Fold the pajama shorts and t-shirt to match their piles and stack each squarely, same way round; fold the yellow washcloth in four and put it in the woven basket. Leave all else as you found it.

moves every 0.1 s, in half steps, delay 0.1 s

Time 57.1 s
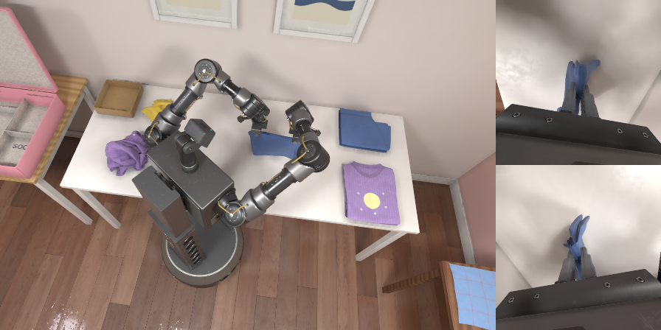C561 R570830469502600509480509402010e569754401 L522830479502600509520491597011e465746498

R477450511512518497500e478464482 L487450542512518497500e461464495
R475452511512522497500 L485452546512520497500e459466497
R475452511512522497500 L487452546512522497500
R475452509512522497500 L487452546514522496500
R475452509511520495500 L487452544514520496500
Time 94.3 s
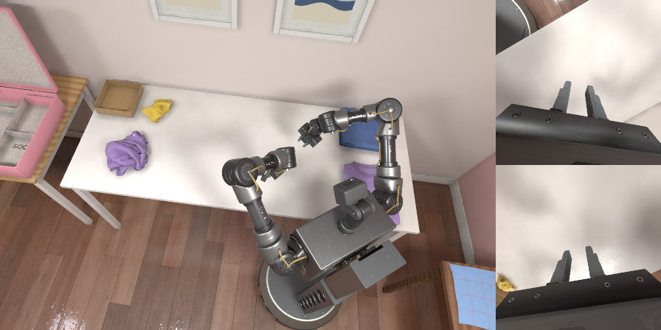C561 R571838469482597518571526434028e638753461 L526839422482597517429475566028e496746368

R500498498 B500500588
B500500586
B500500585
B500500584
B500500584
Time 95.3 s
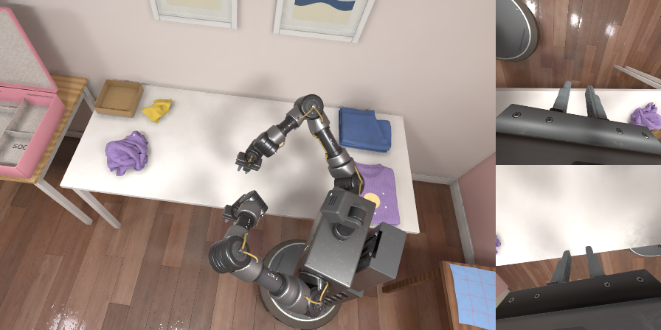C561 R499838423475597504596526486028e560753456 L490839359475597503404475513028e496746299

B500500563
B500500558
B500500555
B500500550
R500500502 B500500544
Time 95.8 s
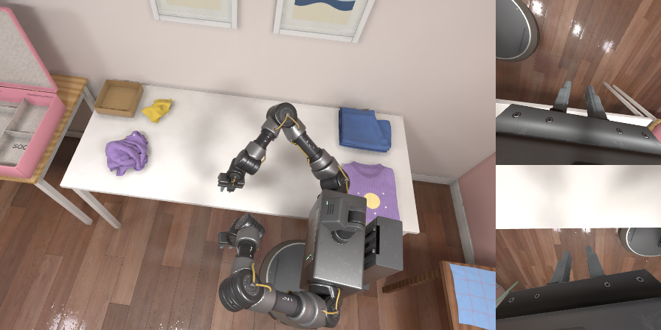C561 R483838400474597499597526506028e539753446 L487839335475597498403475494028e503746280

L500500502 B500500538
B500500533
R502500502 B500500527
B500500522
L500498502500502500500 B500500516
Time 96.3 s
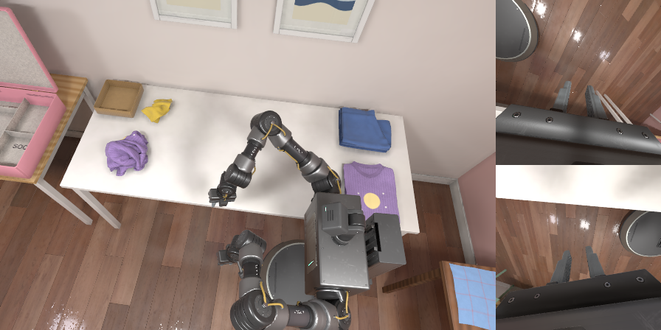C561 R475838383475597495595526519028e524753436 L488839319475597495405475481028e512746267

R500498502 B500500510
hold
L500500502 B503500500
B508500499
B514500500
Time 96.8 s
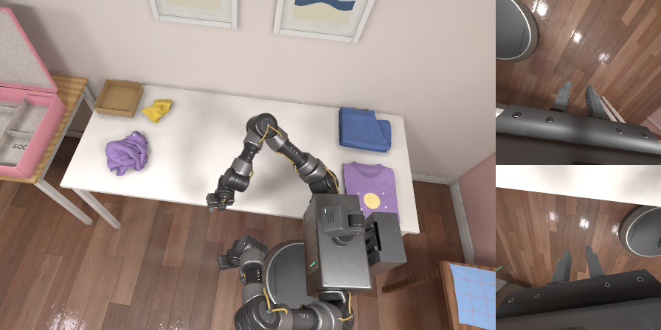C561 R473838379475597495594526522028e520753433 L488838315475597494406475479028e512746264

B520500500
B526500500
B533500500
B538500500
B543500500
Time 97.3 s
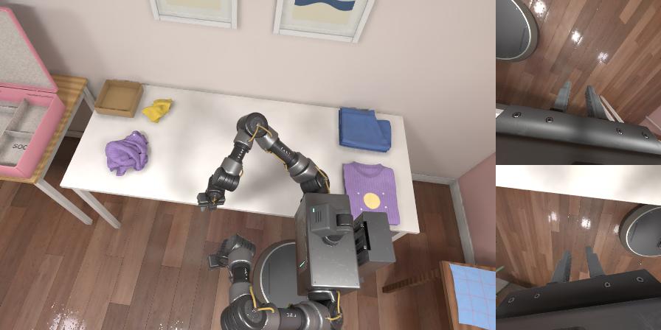C561 R462838379475597495594526522028e509753434 L477838316475597494406475479028e502746264

R498502500 B548500501
B553500501
B556500501
B560500501
B564500501
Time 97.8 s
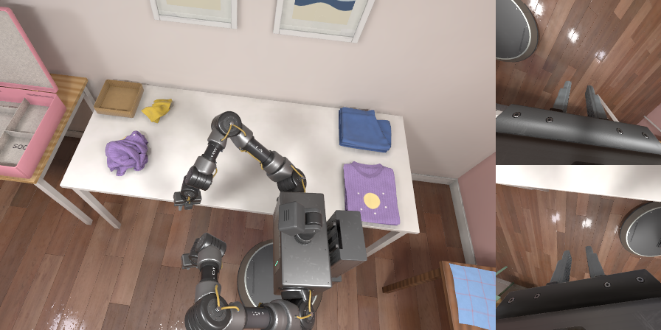C561 R432838380475597495594526522028e476753435 L447839316476597494406475478028e470746264

B567500501
B570500501
B572500501
B574500501
B574500501
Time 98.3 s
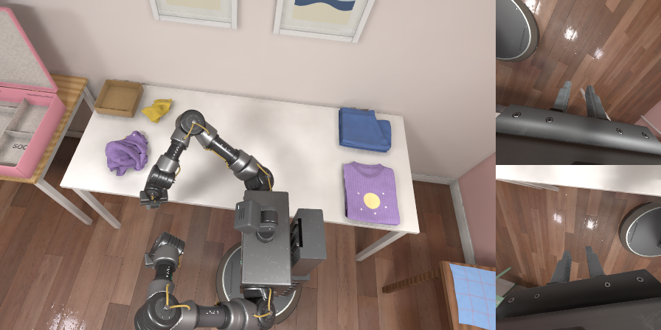C561 R400838380475597494594526522028e447753435 L415839317476597494406475478028e440746265

B576500501
B575500501
B576500501
B576500501
B574500501
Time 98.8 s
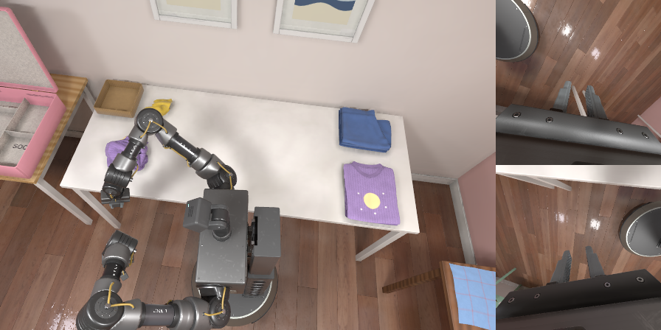C561 R360838381475597494594526523028e406753436 L375839317476597494406475478028e401746266

B573500501
B571500501
B567500501
B564500501
B561500501
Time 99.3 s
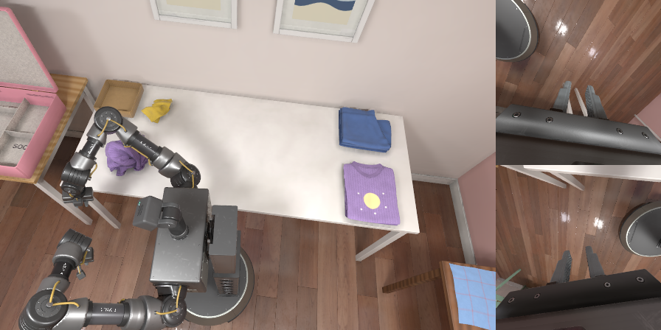C561 R321838381475597494594526523028e368753436 L337839318476597494406475477028e363746266

B557500501
B552500501
B548500501
B543500500
B538500500
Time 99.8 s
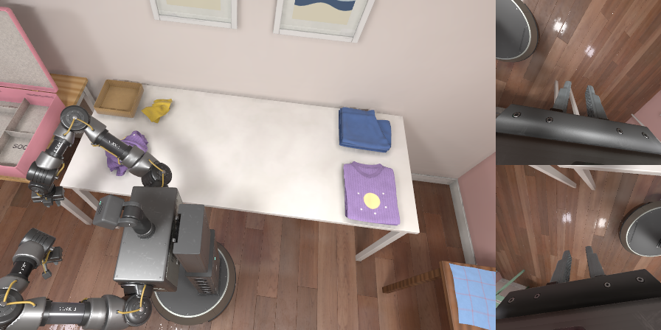C561 R289838381475597494594526523028e334753436 L305839318476597494406475477028e329746266

B532500500
B527500501
B521500501
B515500500
L504498500 B509500500
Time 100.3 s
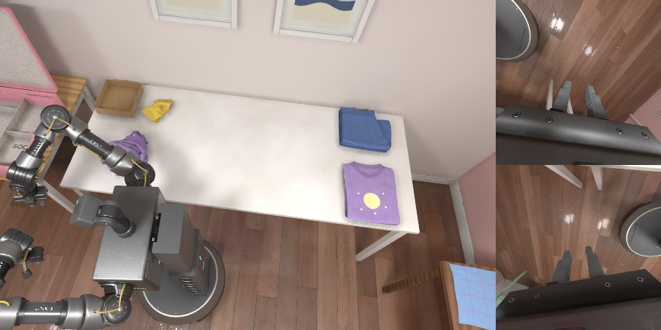C561 R275838381475597494594525524028e322753437 L291839318476597494406475477028e318746266

B503500499
B500500493
B499500483
B500500472
R500500504 L498500504 B500500462
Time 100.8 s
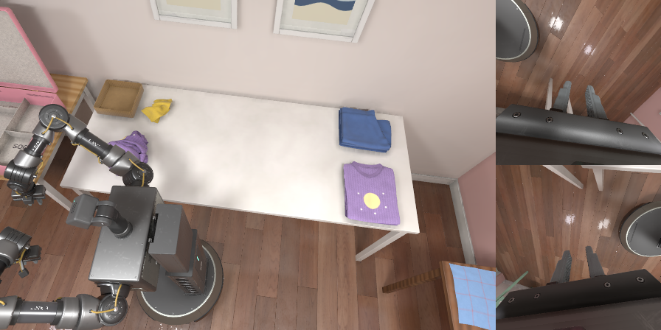C561 R274838383475597495594526522028e322753438 L289839320476597495406475479028e314746268

B500500453
R502500504 B500500444
B500500437
L502500502 B500500430
B500500426
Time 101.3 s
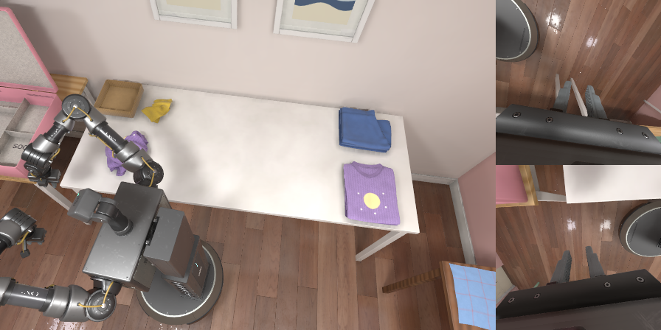C561 R285838407474597499597526504028e342753453 L287839342475597499403475496028e303746287

R500500502500502500500 B500500422
B500500419
L502498500 B500500417
B500500417
B500500420
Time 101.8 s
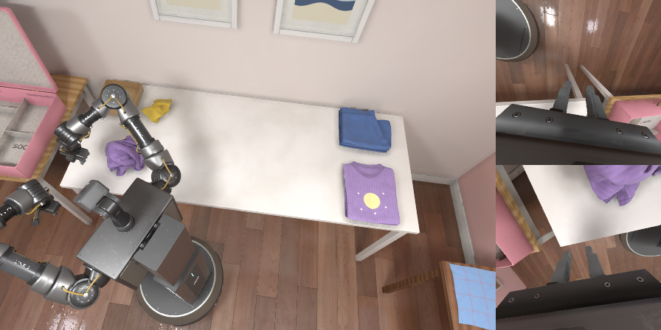C561 R310838440475597507594526476028e377753467 L294839376476597506406475524028e293746319

B500500422
B500500427
B500500433
B500500439
B500500447
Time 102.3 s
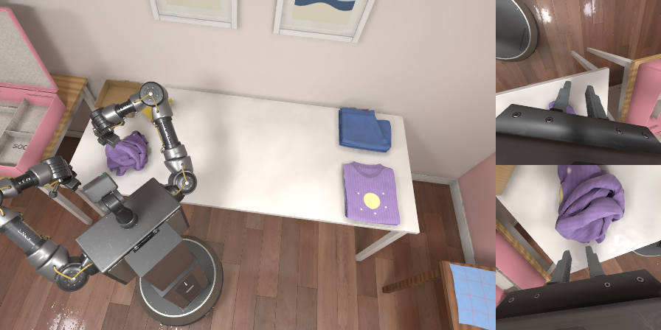C561 R345838464478597514582526449028e420753470 L311839408479597513418475551028e293746356

L498500498 B500500456
R498500498 B500500466
B500500476
R496500496500498500500 B500500487
L498500496
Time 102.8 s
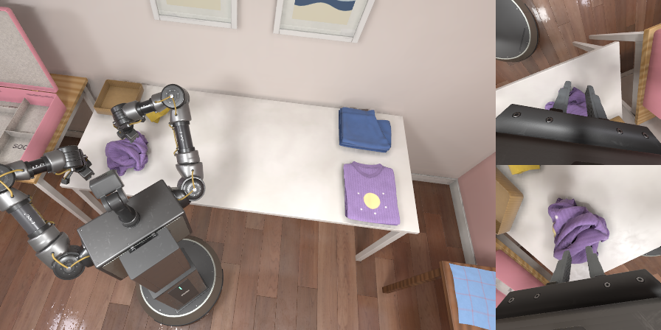C561 R361838471480597516575526439028e433753468 L320839420480597516425475561028e295746368

hold
hold
hold
hold
L507508507500496498540
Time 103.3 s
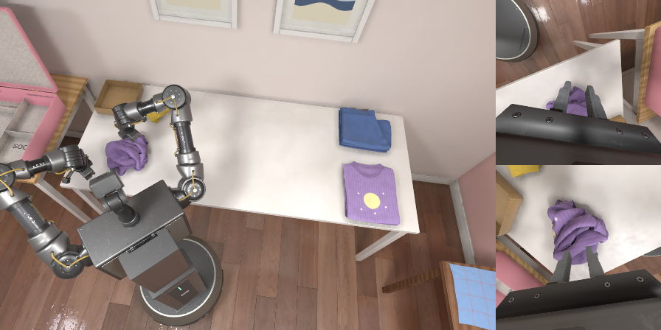C561 R362838471480597516575526439028e434753467 L321839420481597516425475561028e295746369

L512520515499492494540
L519534526501488492540
L524542535501484490528
L531546539501482488500
L531546539500482486500
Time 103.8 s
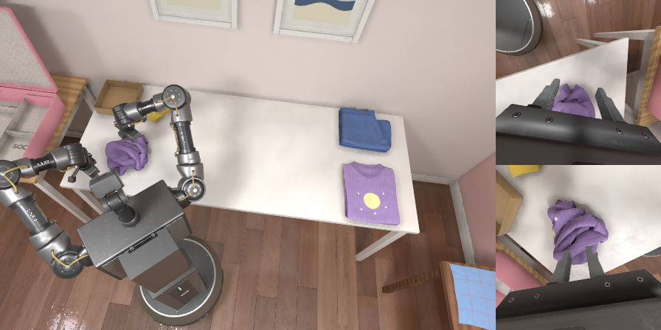C561 R362838471480597516575526439028e434753467 L324844425484598515419479555074e296752374

L531546537502482486500
L529546537503482488500
L529546537503482488500
L531546539501482488500
L531546539501482488500e512542531
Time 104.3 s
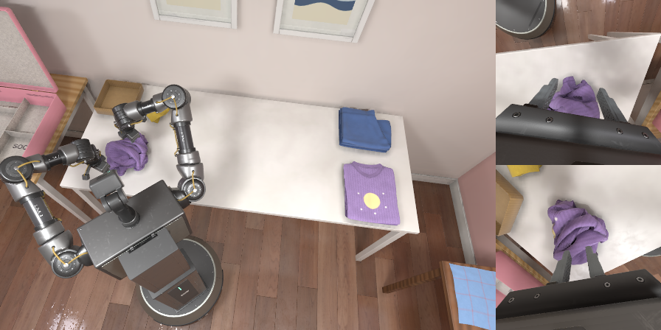C561 R362838471480597516575526439028e434753467 L332856434493599513410488542075e298763384

L529546537503484488500e513540529
L524538529503486490500
L517526522501490492500
L509514511
L504504504502498498500
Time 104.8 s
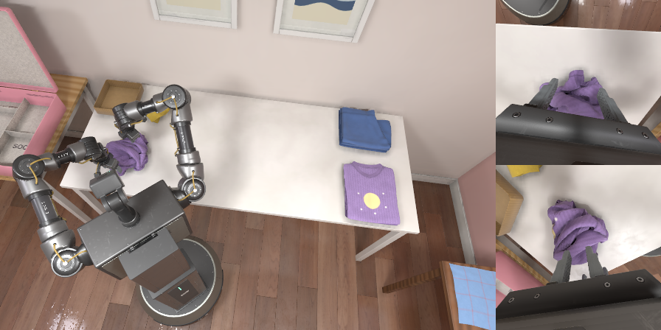C561 R362838471480597516575526439028e434753467 L338866443501599513404497529075e301773391

L502500500
hold
hold
R514496502500498502540 L500504500498498500479
R533492506499498506540 L500510502496496500500
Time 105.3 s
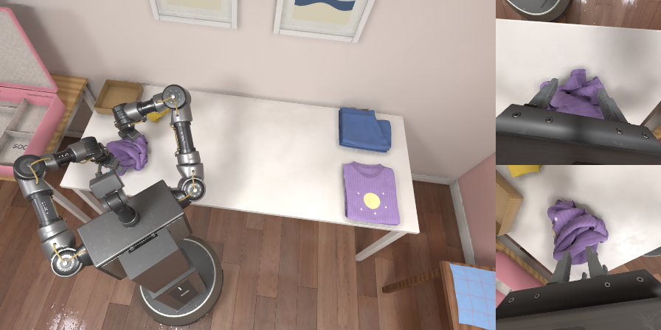C561 R362838471480597516575526439028e434753467 L339867443502599514404497529075e300773391

R556486512499496510540 L502516504494492501500
R570482514500494514534 L507518505494490501500
R576480515500492516500 L505520507494490499500
R576482515498492516500 L505522505494490499500
R576482515498492514500e623526498 L503522506494490499500
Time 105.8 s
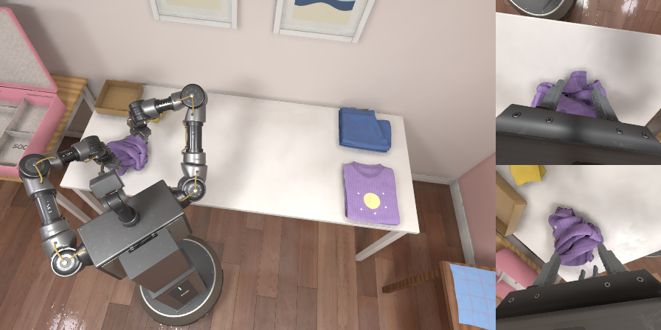C561 R377834474469594515575534443070e462757471 L339871444501600509402499522054e303778394

R576482515498492514500e620532490 L503522506494490501500
R576478515498492516500e623542483 L502524504496492500500
R576478513496490519500e624556479 L502524502496494500500
R576478511494488521500 L500524502
R575478507493484523500 L500526502
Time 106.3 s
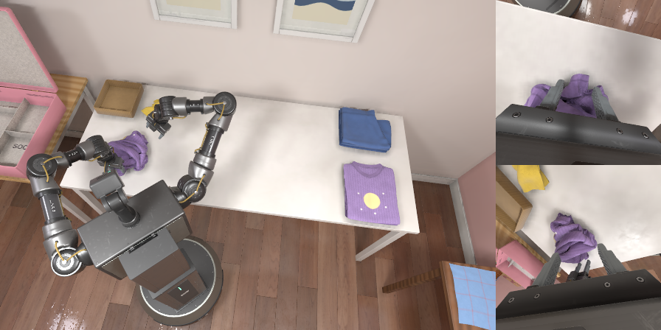C561 R396829478455589510573543448070e493769466 L340877446501600505401500515054e306782397

R575476507491484525500 L502528502
R571476508491484525500 L502526502
R559480507492488521500 L500522502
R543486503496490515500 L500518500
R522492501
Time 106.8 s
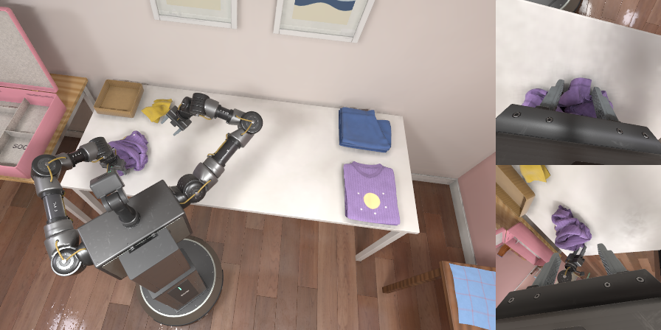C561 R412824479438578498570554453070e512786459 L340883446500600505401500515054e307787398

hold
hold
hold
R500500500 L500500500
hold
hold
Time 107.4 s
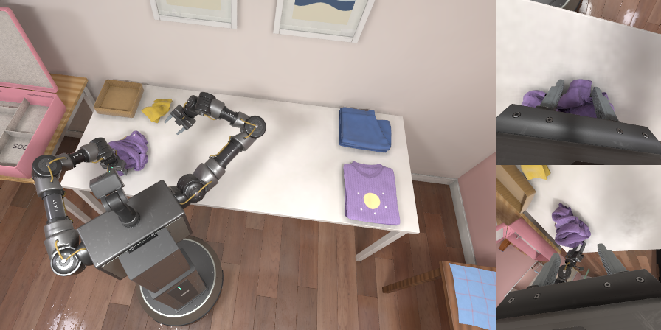C561 R415823480436577497569556454070e514789457 L340884446501600505401500515054e307787398

R500498500
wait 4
L500502500
L500504500
L500508500
L500508498
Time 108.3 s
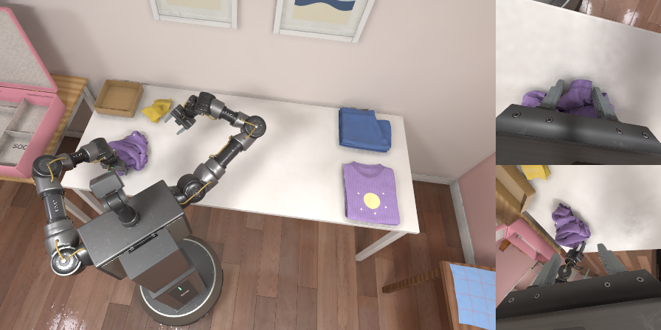C561 R415823480436577497569556454070e514789457 L340885446501600505401500515054e307788398

L500510498
L500508498
L500510500
L500508500
L500508500
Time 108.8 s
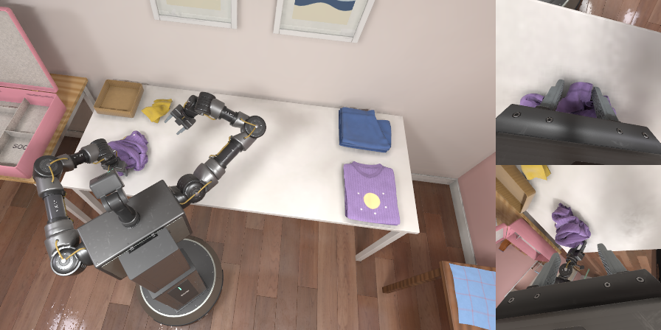C561 R415823480436577497569556454070e514789457 L340887446501600505401500515054e307790399

L500508500
hold
L500500500
hold
hold
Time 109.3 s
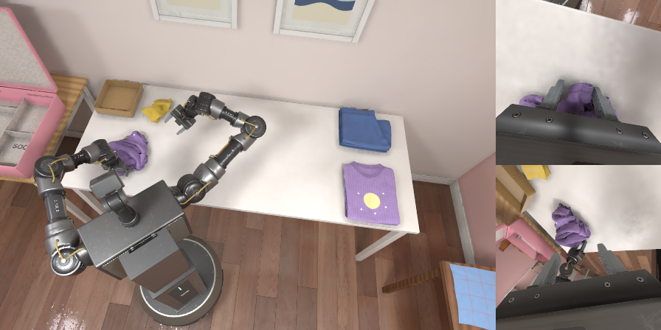C561 R415823480436577497569556454070e514789457 L340888446500600505401500515054e307790399

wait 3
L500500500500500500460
L500500500502502500460
L500500500502502500460
hold
L500500500500500500460
hold
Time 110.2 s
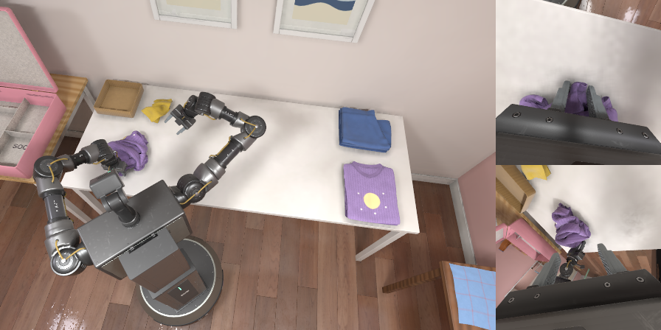C561 R415823480436577497569556454070e514789457 L340888446501600506401500516025e306790399

L500502500
hold
L500504498
hold
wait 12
L500486500500502500500
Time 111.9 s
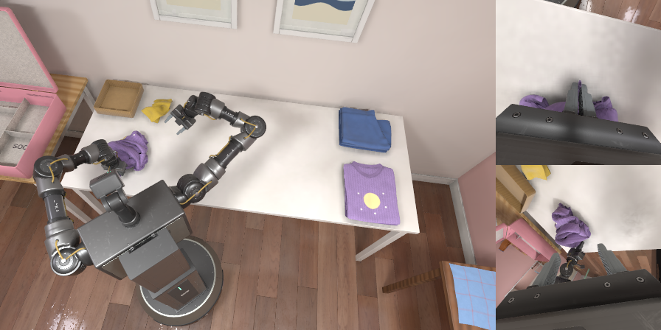C561 R415823480436577497569556454070e514789457 L340888446500600506401499516005e306790399

L500470500502504502500
L498444502504506502500
L500428500506508503500
L498416500507508505500
L500416502507508505500e506434481
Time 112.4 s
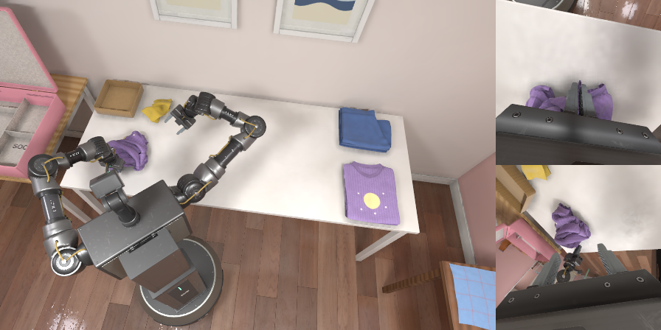C561 R415823480436577497569556454070e514789457 L340876446499600509402497520005e305783397

L500416504507510507500
L501416506509514509500
L501416508510516513500
L501416508510516517500
L501416510510516519500e536434480
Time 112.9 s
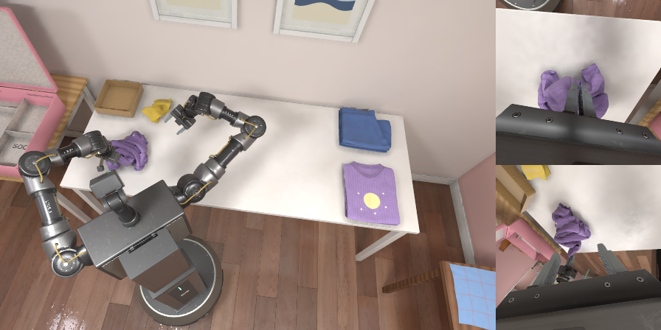C561 R415823480436577497569556454070e514789457 L340855448492598517405487530005e308767392

L501414510512518519500e533434476
L503416510512518517500e533438474
L503416510512518517500
L501416510510516517500
L501416510512516519500
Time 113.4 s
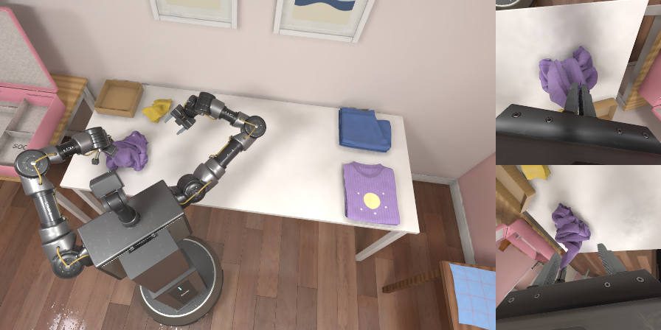C561 R415823480436577497569556454070e514789457 L341834450481594529414470541005e316752386

L503416510512518519500
L501416510512518519500
L501416510513516521500e536452466
L501418510515516522500e540452463
L501420510517514524500
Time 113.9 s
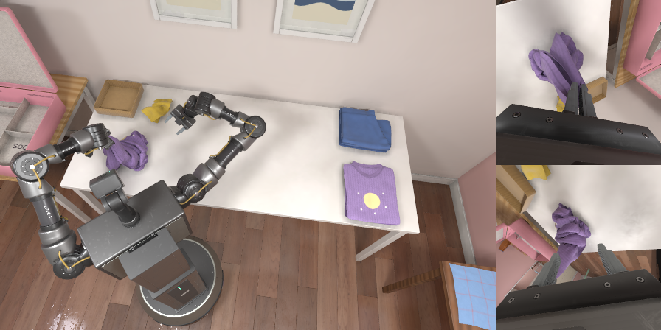C561 R415823480436577497569556454070e514789457 L341813453471586542427452549005e323740378

L501420510517514526500
L499420510519514528500
L501420508519514528500
L501420508519514528500
L501422508519512526500e532470464
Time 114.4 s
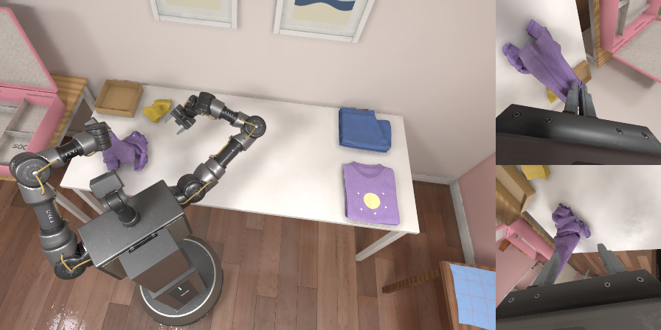C561 R415823480436577496569556454070e514789457 L342793455460571558446430547005e332731370

L501436506515510522500
L500452504512508517500
L500474504
L498490502502502504500
hold
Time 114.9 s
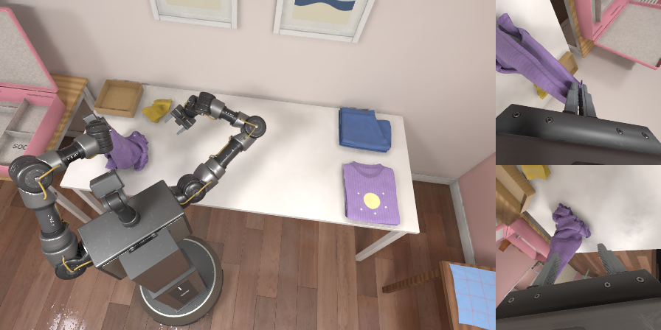C561 R415823480436577497569556454070e514789457 L342781457455558568460419543005e337726363

hold
hold
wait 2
L500498500
R500494500e500494500 L500492500e500492498
R500484500e500484500 L500484498e500484498
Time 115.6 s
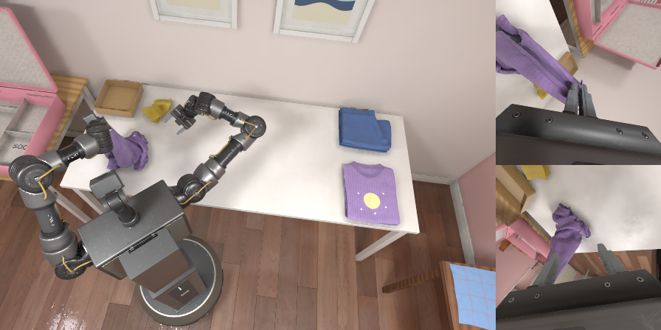C561 R415823480436577497569556454070e514788457 L342781457455558567461419543005e338725363

R500472498e500472500 L500472498e500472498
R500464498e500464500 L500464498e500464500
R500454498e500456500 L500454500e500456500
R500446500e498452500 L500446500e500452498
R500442500e498448500 L500442500e500450496
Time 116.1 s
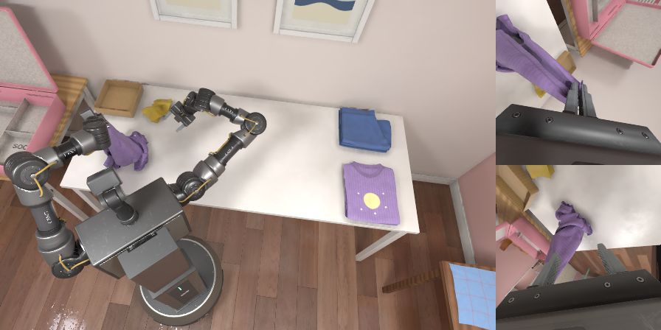C561 R415814480436577497569556454070e514779457 L342773457455558567461419543005e338716363

R500448500e498450500 L500446498502500500500e500450496
R500450498e500452500 L500450498e500452498
R498452498e500454500 L500452498e500454498
R498454498e500454500 L500454500e500456500
R500456500e500456500 L500456500e500456500
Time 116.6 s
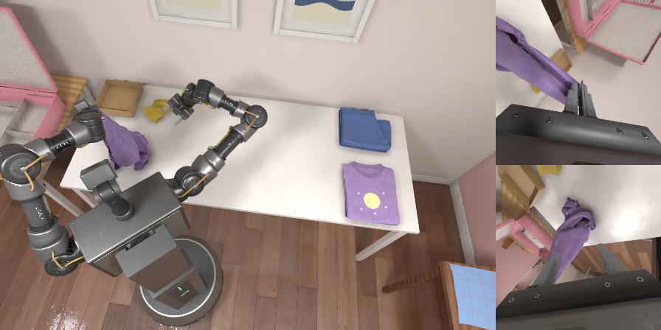C561 R415802480436577497569556454070e514769457 L342761457455558568461419543005e338706362

R500458500e500458500 L500458500e500456500
R500458500e500458500 L500458498e500456500
R500456498e500456500 L500454498e500456500
R500454498e500456500 L500454498e500456500
R500456498e500456500 L500456500e500456500
